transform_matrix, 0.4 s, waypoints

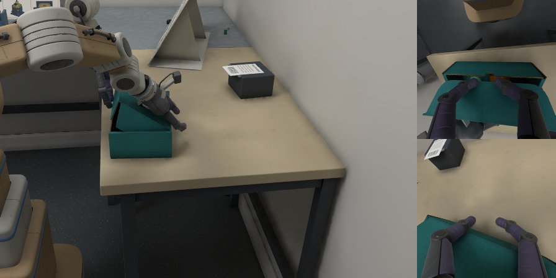R 571 -14 56, 57 38 -73, 22 -92 -31, 36, tips 0 -28 145, 0 25 145. L 394 6 106, 20 -14 -97, 6 99 -13, 29, tips 0 23 146, 0 -23 146. Base. Camera 446 -1065 636, 16 84 -52, 99 -16 5
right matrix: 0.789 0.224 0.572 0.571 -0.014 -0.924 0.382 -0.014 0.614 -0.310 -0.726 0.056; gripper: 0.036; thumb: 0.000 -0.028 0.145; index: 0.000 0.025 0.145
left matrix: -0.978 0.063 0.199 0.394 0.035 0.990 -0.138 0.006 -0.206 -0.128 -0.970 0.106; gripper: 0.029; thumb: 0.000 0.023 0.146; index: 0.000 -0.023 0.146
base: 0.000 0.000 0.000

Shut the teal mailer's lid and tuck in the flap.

right matrix: 0.789 0.222 0.573 0.571 -0.012 -0.926 0.377 -0.015 0.615 -0.304 -0.728 0.061; gripper: 0.000; thumb: 0.000 -0.015 0.143; index: 0.000 0.010 0.142
left matrix: -0.977 0.084 0.196 0.412 0.056 0.988 -0.142 0.008 -0.206 -0.128 -0.970 0.077; gripper: 0.030
